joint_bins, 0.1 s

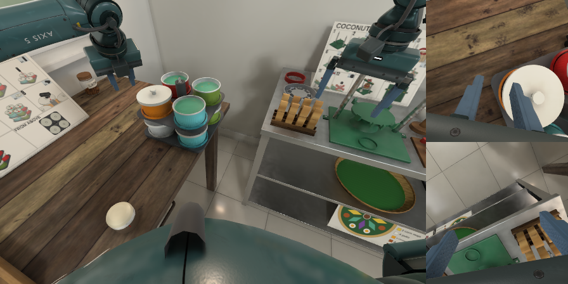R joints 97 69 -77 103 -82 109 -99, 419 -360 247, 0 0 -100, 70 71 0, 110. L joints 101 32 -93 82 -106 89 78, 603 198 226, 38 20 -90, 47 -88 0, 36. Torso joints 319. Base. Camera 108 -9 486, 67 -7 -74, -11 -99 0

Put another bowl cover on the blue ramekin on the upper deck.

129 128 128 128 128 129 128 255 128 146 129 141 131 120 106 84 127 128 128 128
